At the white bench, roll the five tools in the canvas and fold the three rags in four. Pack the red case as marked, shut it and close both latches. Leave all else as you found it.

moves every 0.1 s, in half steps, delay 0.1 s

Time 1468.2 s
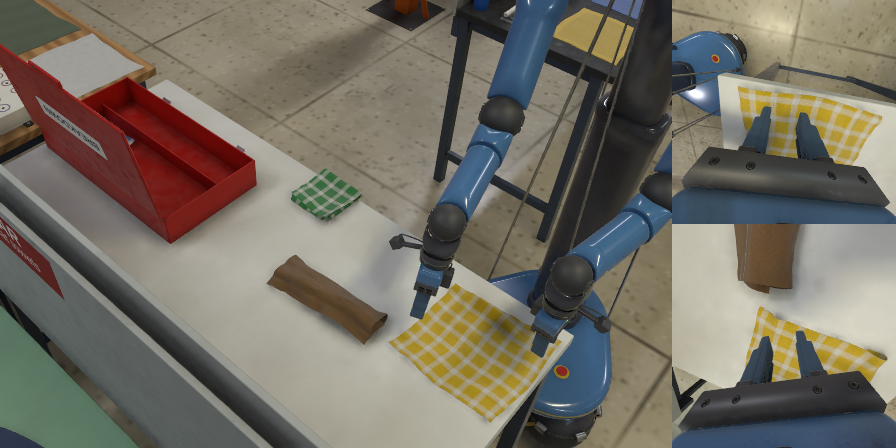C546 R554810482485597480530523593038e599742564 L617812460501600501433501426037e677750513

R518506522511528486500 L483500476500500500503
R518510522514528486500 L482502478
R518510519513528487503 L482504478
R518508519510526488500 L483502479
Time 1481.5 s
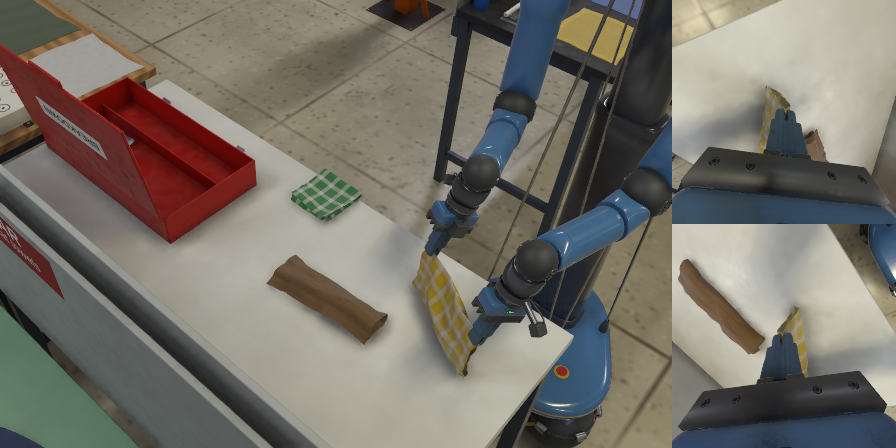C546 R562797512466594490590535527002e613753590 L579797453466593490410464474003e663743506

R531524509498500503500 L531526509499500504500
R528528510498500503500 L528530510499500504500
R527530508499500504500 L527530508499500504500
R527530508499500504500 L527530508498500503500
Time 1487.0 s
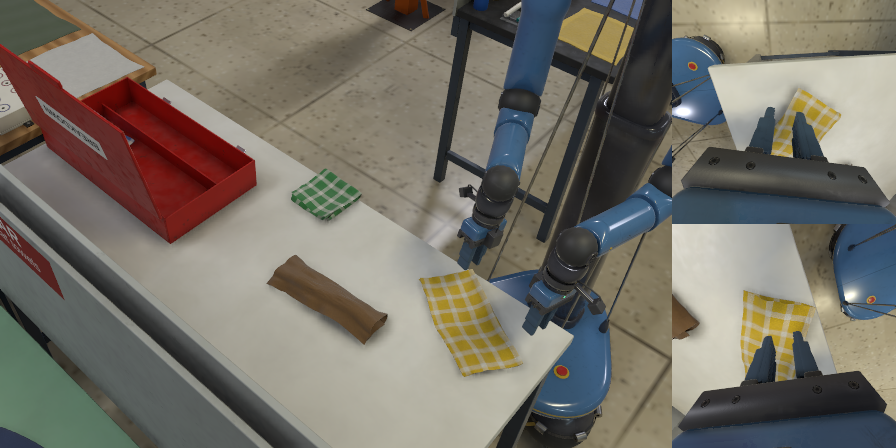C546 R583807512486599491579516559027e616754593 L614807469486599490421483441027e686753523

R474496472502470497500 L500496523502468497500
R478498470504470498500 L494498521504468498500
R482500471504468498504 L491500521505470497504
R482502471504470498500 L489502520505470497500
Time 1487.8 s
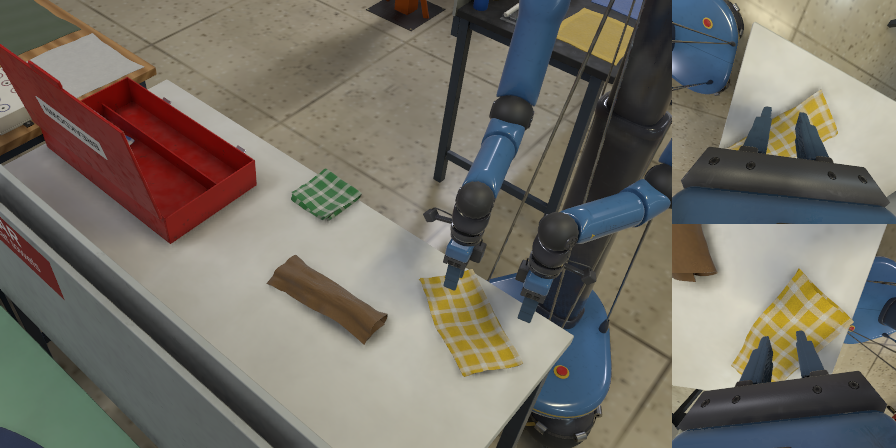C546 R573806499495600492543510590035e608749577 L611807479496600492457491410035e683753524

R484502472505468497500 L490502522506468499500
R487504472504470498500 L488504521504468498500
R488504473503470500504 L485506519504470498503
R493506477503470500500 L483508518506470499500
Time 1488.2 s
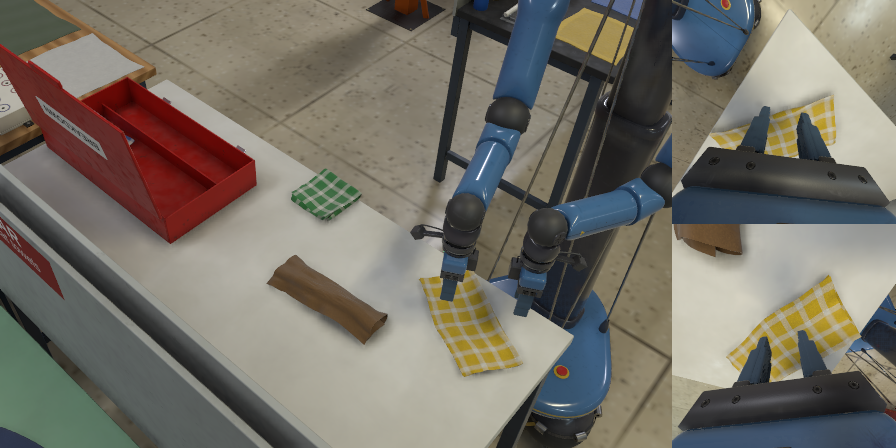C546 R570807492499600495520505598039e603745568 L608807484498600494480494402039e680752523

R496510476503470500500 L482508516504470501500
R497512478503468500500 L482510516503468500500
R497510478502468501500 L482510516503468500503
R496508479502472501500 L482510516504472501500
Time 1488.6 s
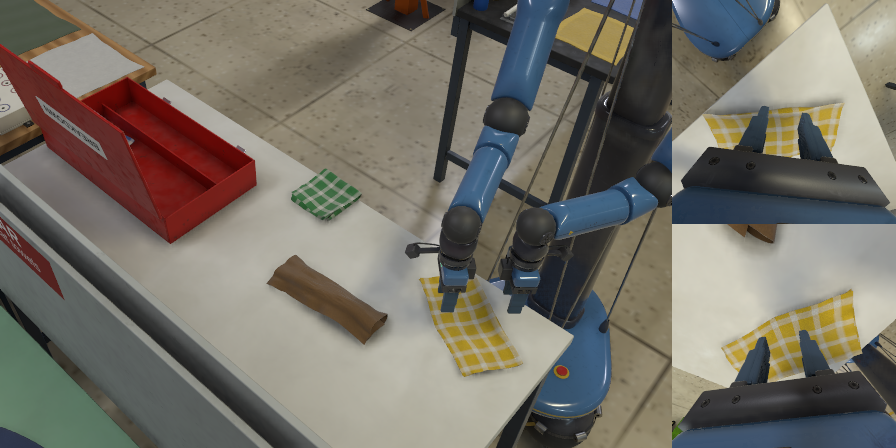C546 R569809487500600498496502600043e600741561 L605809487500600497504497400042e677752523

R497508482503474500503 L485510516504474501500
R498508486503478500500 L487508513502478501500
R499506489502484501500 L491504508500484500500
R501502493 L495502503500492500500
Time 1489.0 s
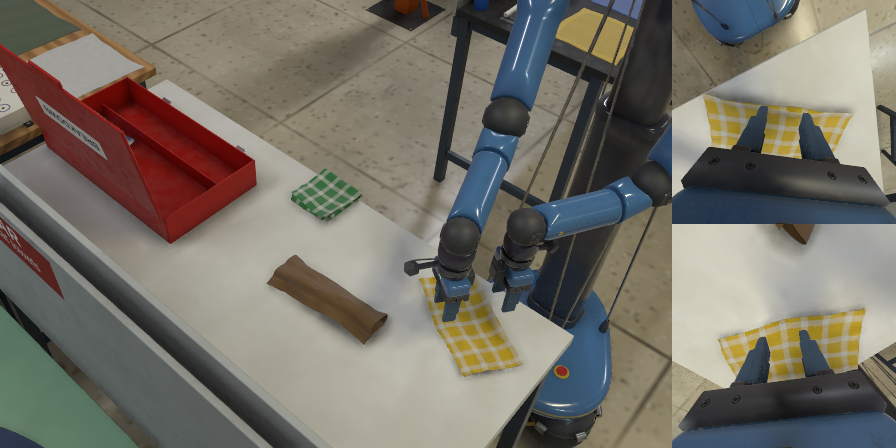C546 R568812483500600500476500597043e598736555 L601812491500600500524500403045e674751522

R501500498500498500500 L499500502
hold
hold
hold
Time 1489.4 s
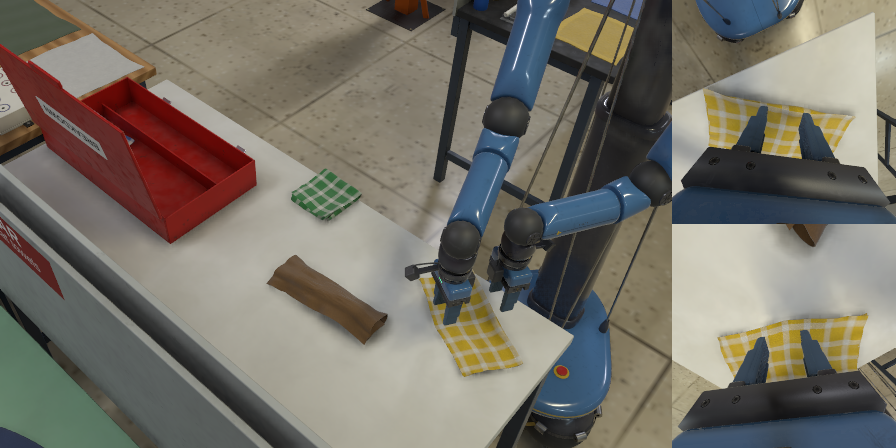C546 R568812482500600500472500596046e598735553 L600812491500600500528500404045e674751522

hold
R499500502500502500500 L497510500500502500500
R495502503500504500500 L494520498502504501500
R491502505500506500500 L491530498502506501500
R491502505500508500500 L490536497500506500500
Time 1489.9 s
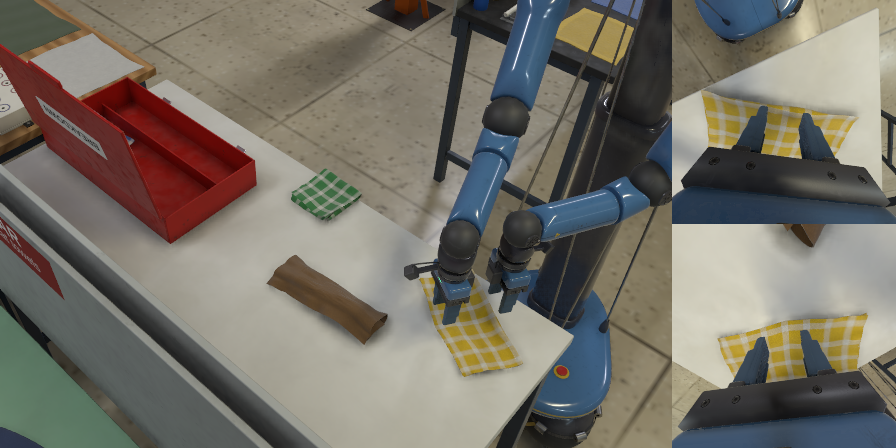C546 R567812482500600500473500596046e598735554 L600814491500600500526500403045e673750522

R492506504500506500500 L491538498500506500500
R490508503500504500500 L496536499
R492506501 L500530500
R496504499 L500522500
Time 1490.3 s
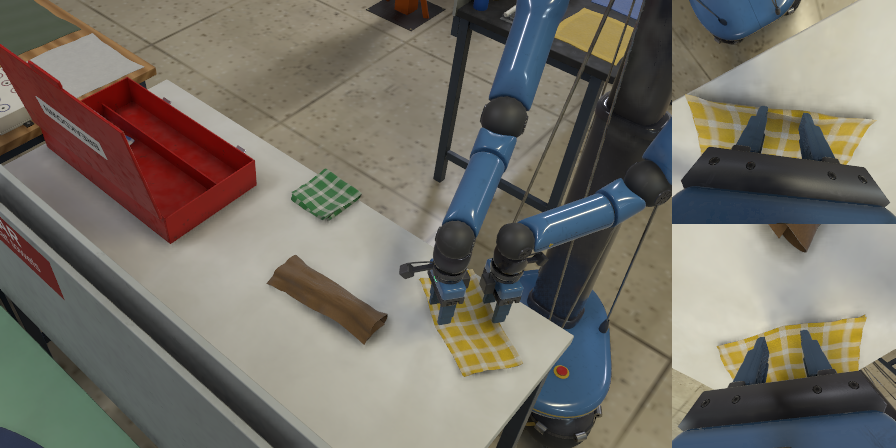C546 R565814483500600500478500598046e597735554 L598823490500600500522500403045e670749521

L500512500500500500497
hold
hold
L502498501500500500496
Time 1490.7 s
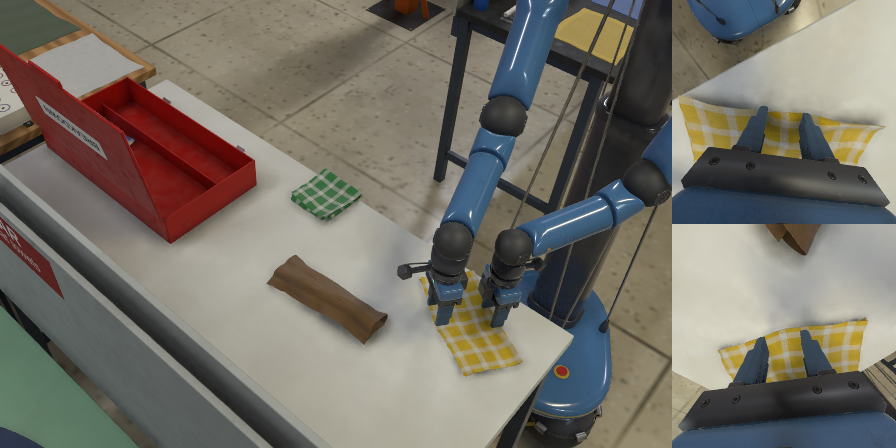C546 R564814483500600500478500598046e596734553 L598826490500600500522500403045e670749521

L502498501500500500509
hold
L500500500
hold
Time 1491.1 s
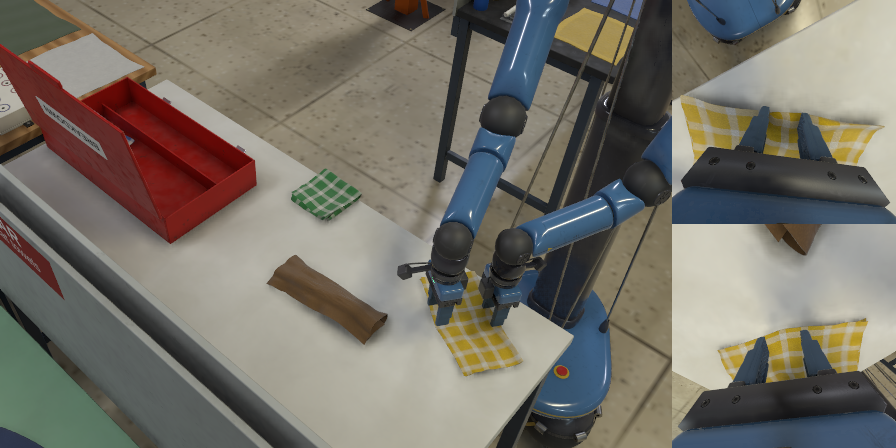C546 R564814483500600500478500598046e596734553 L598826490500600500522500403042e670749521

hold
hold
L500502500
L500504500
L500506500
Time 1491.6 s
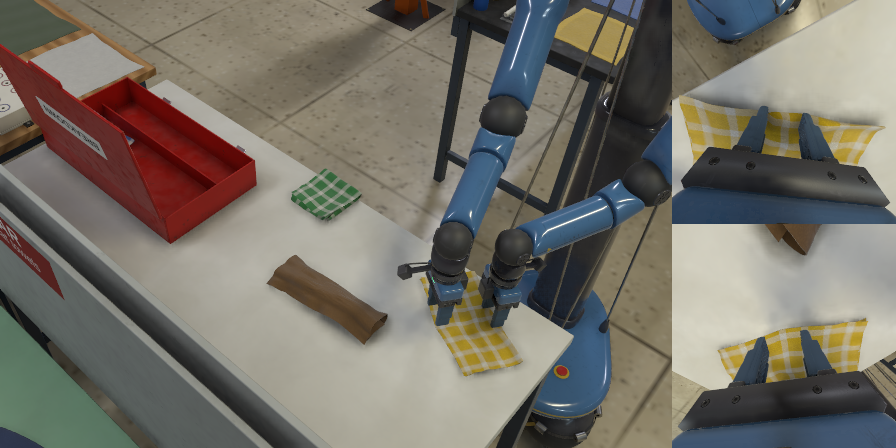C546 R564814483500600500478500598046e596734553 L598826490500600500522500403044e670749521

R500500500 L500508500500500500493
L502508501
L502508501500500500493
hold
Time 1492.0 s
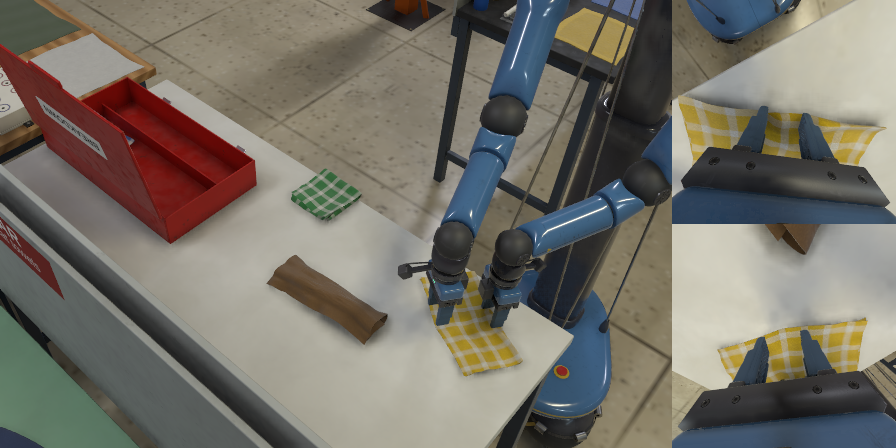C546 R565814483500600500478500598046e596734553 L598826490499600500523500403044e669749520

hold
L502506501
L502506501501500498495
hold
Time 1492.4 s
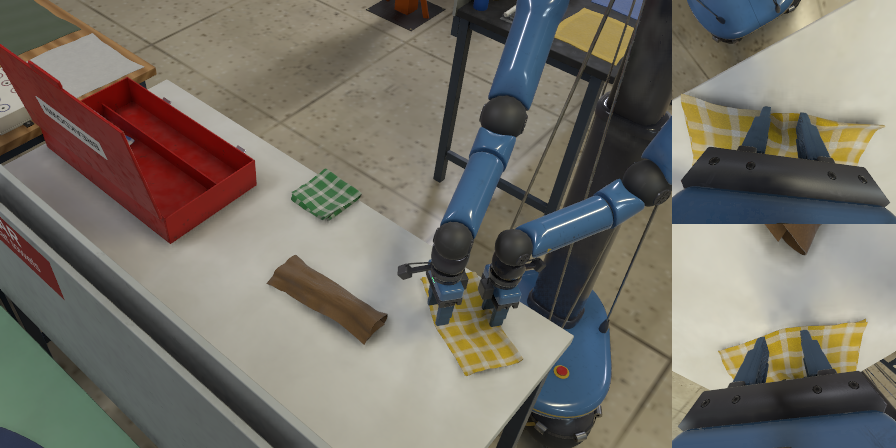C546 R565814483500600500478500598046e596734553 L598826490499600500522501403033e670749520

L503506500500500500495
hold
L503506500498500499494
hold
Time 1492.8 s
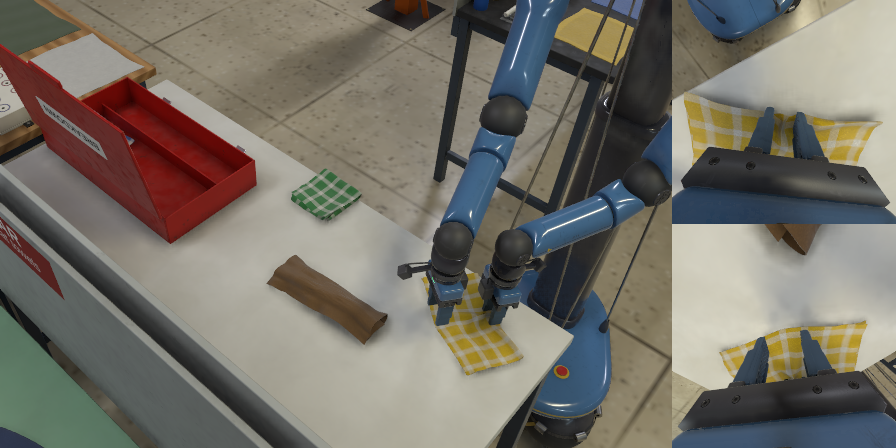C546 R564814483500600500478500598046e596734553 L598826490499600500522500403024e670749520

L502508501501500498495
hold
L503506500500500500494
hold
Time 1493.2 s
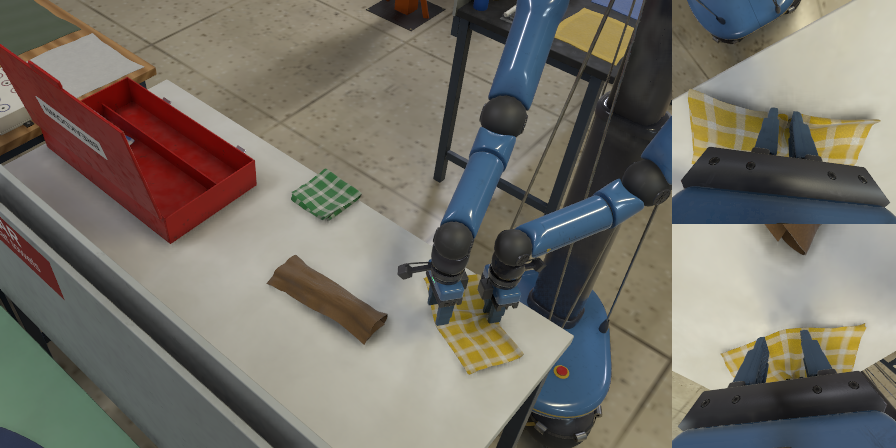C546 R565814483500600500478500598046e596734553 L598826490500600500522500403014e669749520

L503506500501500498496
hold
R500500500 L503506500498500499495
hold
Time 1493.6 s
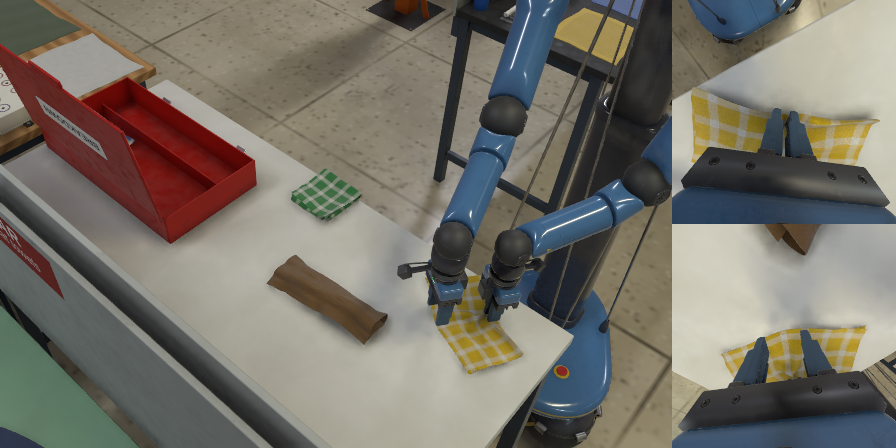C546 R564814483500600500478500598046e596734553 L598826490500600501522501403008e669749520

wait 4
L503508500
hold
hold
L500500500499500504500
L503498500498500512500
L503492500496500517500
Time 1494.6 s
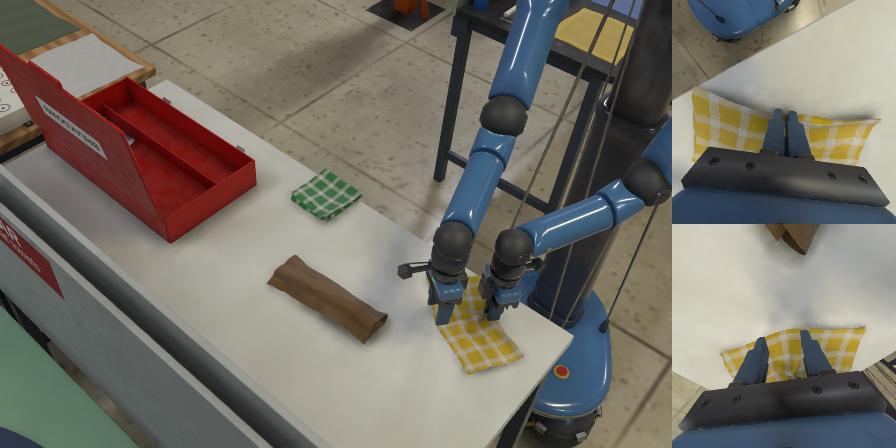C546 R564814483500600500478500598046e596734553 L598826491498600500522500403008e670749521

L503484500494500521500
L504482501494500521500
L503484500495500522500
L500486500496500517495
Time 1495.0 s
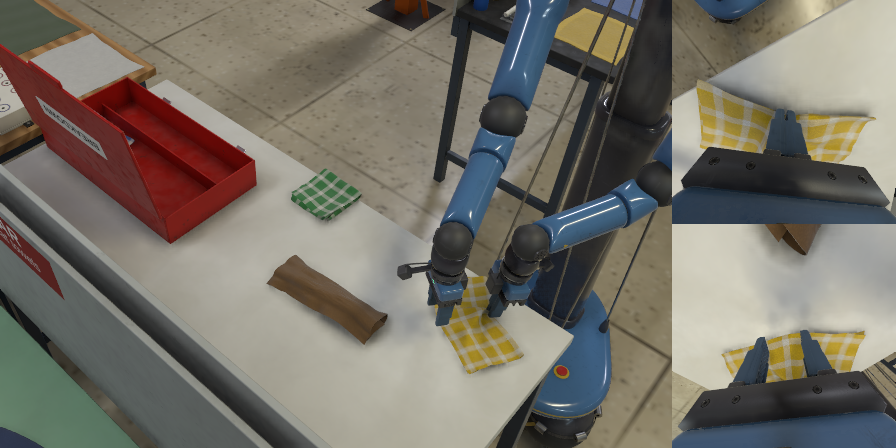C546 R564814483500600500478500598046e596734553 L598823490483599496522500402003e680753525

L500490500496500512500
L500494500498500506500
hold
L500500500
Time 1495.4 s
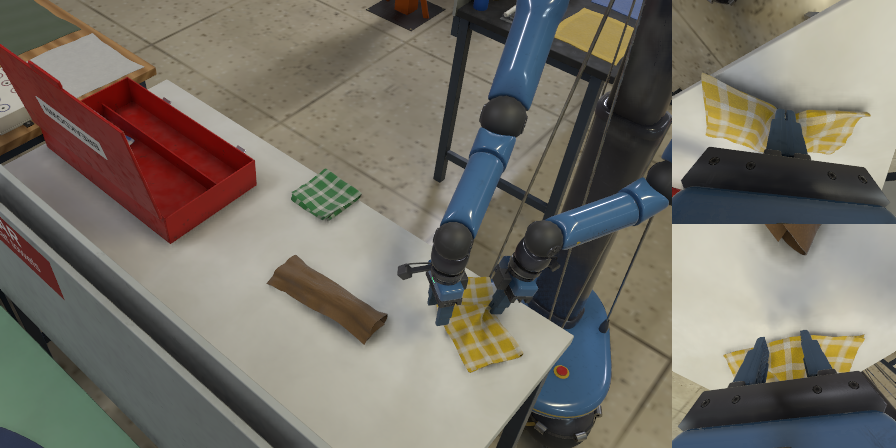C546 R564814483500600500478500598046e596734553 L598821490474596494522500403002e686754527

hold
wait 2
R506504502
R515510504500502500497
R522516505
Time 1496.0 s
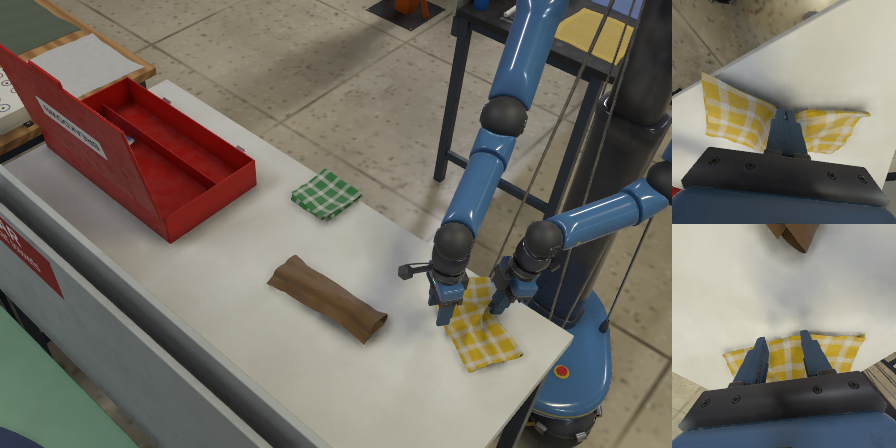C546 R565815483500600500478500598046e597734553 L598821490474596494522500403002e686754527

R525518504500502500500
R525520504500502500500
R520522503500502500500
R513526503
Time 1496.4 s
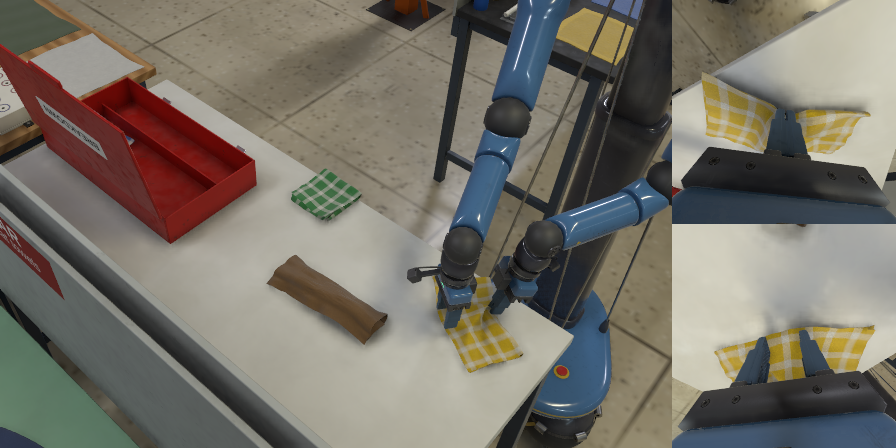C546 R571819484500600500480500598043e599736554 L598821490474596494522500403002e686754527

R507530501
R504526501
R502516501500500500497
R500506500
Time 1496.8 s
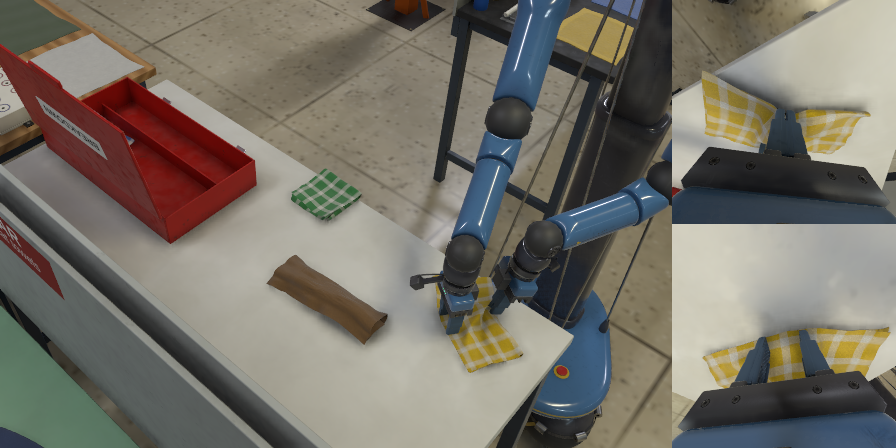C546 R572825484500600500480500598043e599735553 L598821490474596494522500403002e686754527

R502502501
R502500501500500500496
R500500500500500500509
hold
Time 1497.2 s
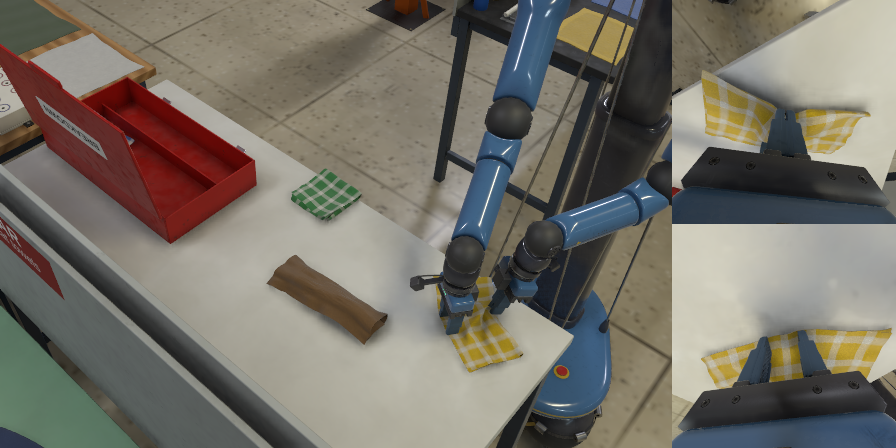C546 R572826484500600500480500598039e599734552 L598821490474596494522500403002e686754527

hold
hold
hold
R502502501
R502504501
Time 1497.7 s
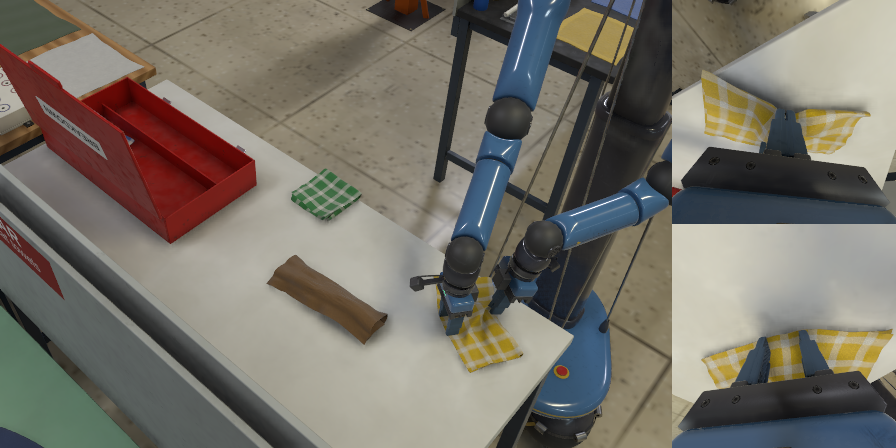C546 R572826484500600500480500598042e599734552 L598821490474596494522500403002e686754527

R500504500
R500506500500500500494
hold
hold
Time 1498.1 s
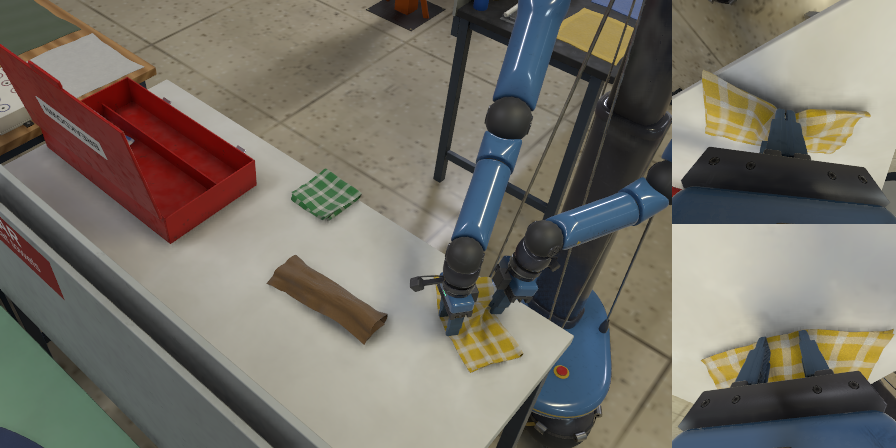C546 R572826484500600500480500598042e599733551 L598821490474596494522500403002e686754527

hold
hold
hold
R500504503500500500496
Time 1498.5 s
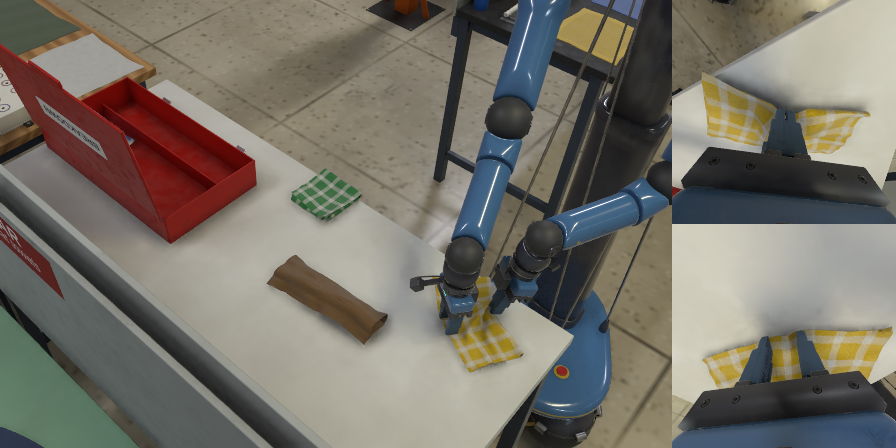C546 R572826484500600500480500598036e599733551 L598821490474596494522500403002e686754527

hold
R500506503
hold
R500506503501500498494
hold
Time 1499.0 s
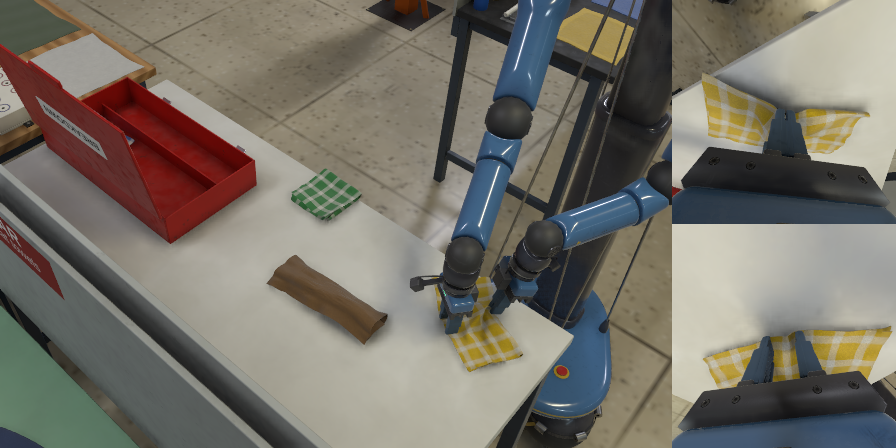C546 R572826484500600500480500598032e599734551 L598821490474596494522500403002e686754527

hold
hold
R500506503500500500496
hold
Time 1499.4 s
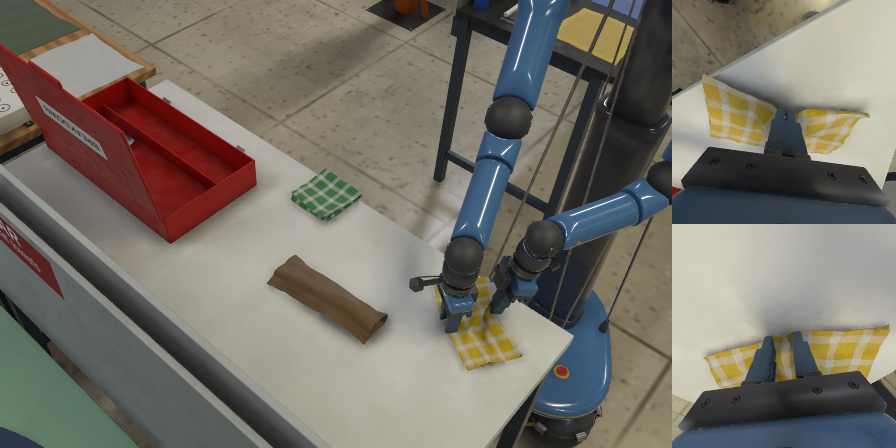C546 R572826484500600500480500598026e598733551 L598821490474596494522500403002e686754527

hold
hold
R500506503502500501494
hold
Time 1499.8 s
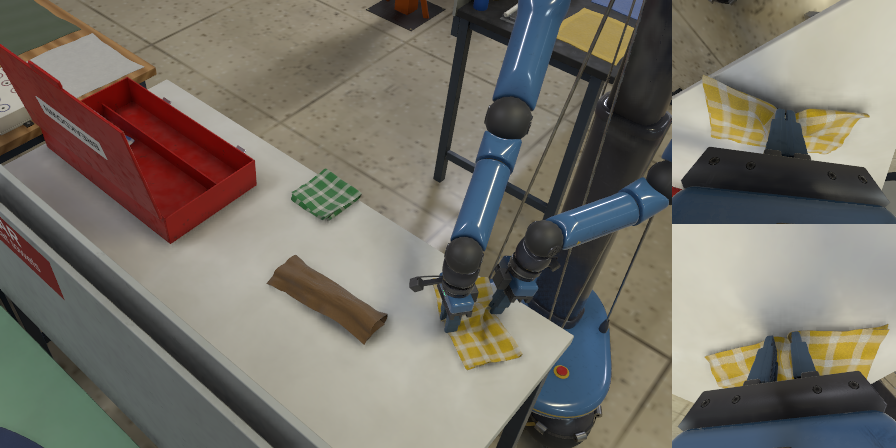C546 R572826484500600500480500598017e598733551 L598821490474596494522500403002e686754527

hold
hold
R502506501500500500496
hold
hold
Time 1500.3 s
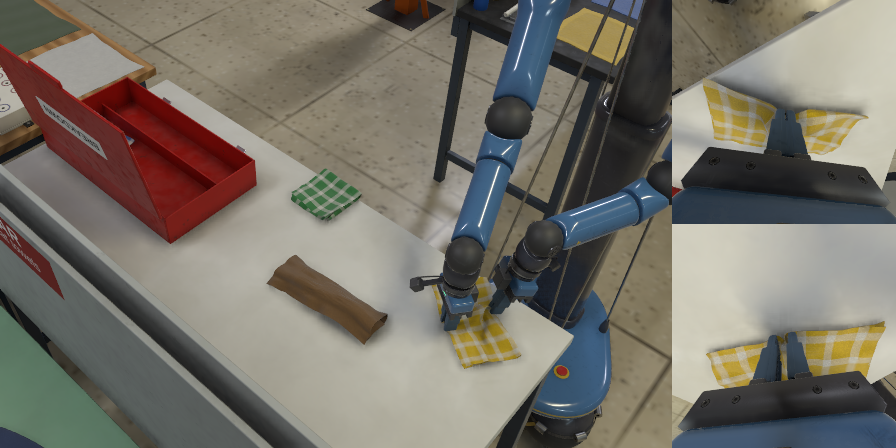C546 R572826484500600500480500598013e599733551 L598821490474596494522500403002e686754527

R500504503
R500504503500500500495
R500506503
hold
hold
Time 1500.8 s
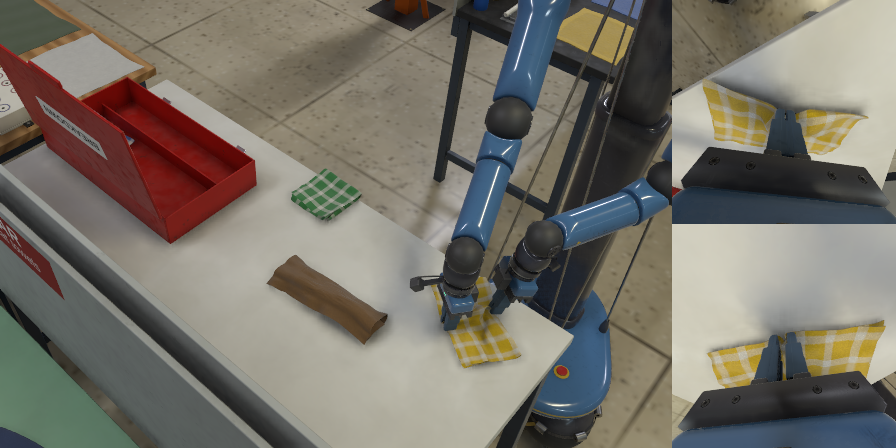C546 R572826484500600500480500598011e599734551 L598821490474596494522500403002e686754527

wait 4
R502508504
hold
R502506504
hold
hold
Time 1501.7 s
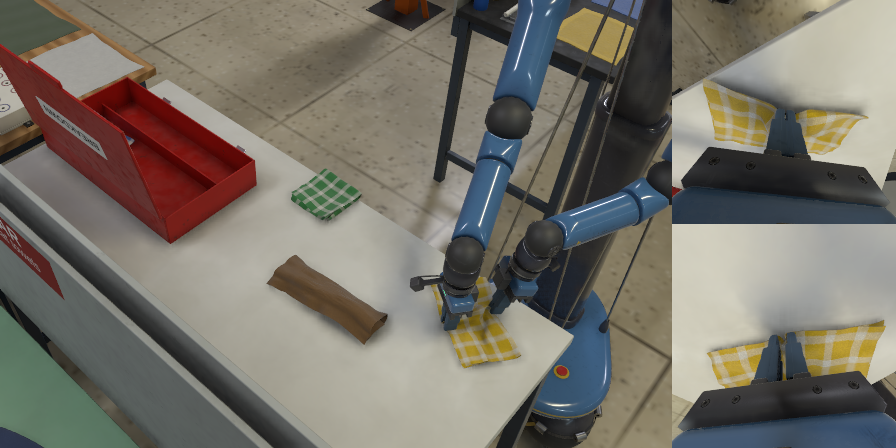C546 R572826484500600499480500598011e599734551 L598821490474596494522500403002e686754527

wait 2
R500508503
hold
R502506504
hold
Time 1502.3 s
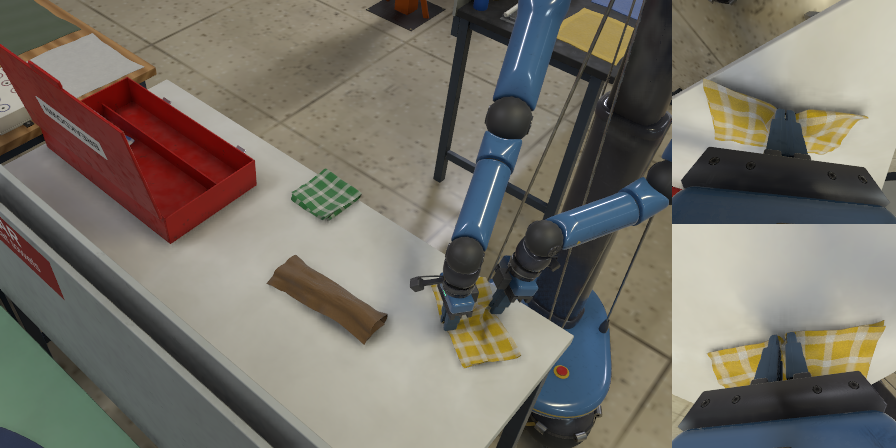C546 R572826484500600500480500598011e599733551 L598821490474596494522500403002e686754527

hold
hold
R502508504
hold
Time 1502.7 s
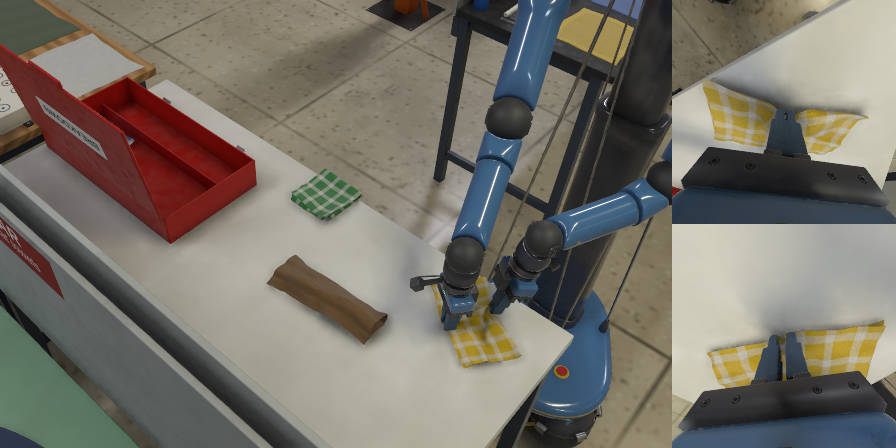C546 R572826484500600499480500598011e599734551 L598821490474596494522500403002e686754527

hold
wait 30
R500508503501500498494
R500508503501500498494
R502508504500500500494
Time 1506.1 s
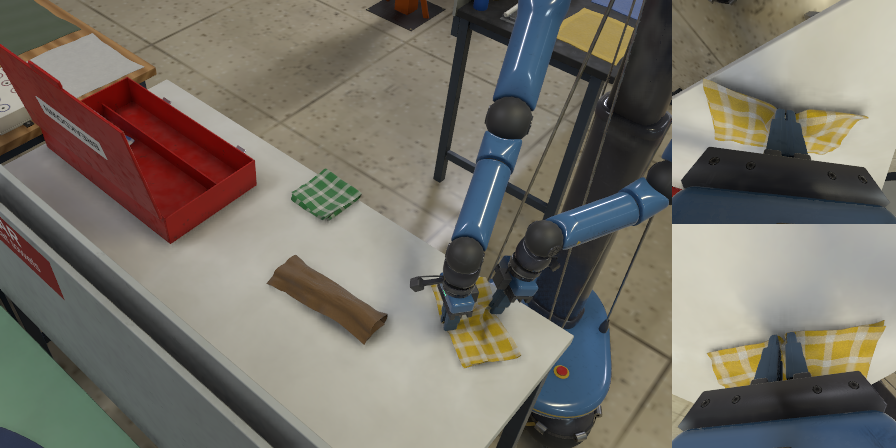C546 R572826484500600500480500598011e599733551 L598821490474596494522500403002e686754527

hold
hold
hold
R500506503
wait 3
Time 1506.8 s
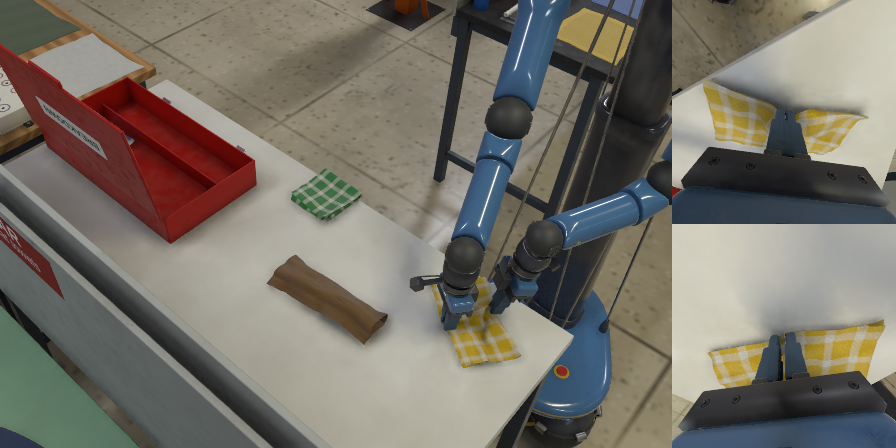C546 R572826484500600499480501598010e599734551 L598821490474596494522500403002e686754527

R502506504503500500510
R502504504503500500506
hold
R500502503500500500500
R500504503500500500506
